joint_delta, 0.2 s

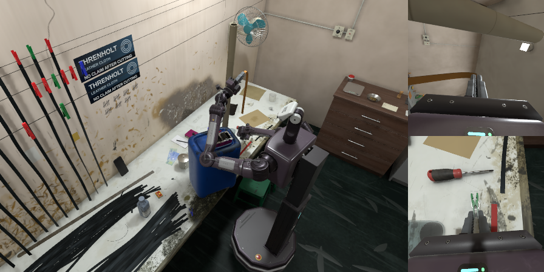R joints 35 22 -36 42 -10 -65 -76, 598 -405 47, 15 -50 -85, -96 -28 0, 11. L joints 75 22 -39 97 -19 20 1, 483 -88 883, 0 -88 48, 0 48 88, 2. Torso joints 724. Base. Camera -345 1070 1706, 51 -51 -69, -70 -71 1

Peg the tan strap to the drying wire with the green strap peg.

R500499499496502502499497 L496500502503499500498498 T525 B500500500
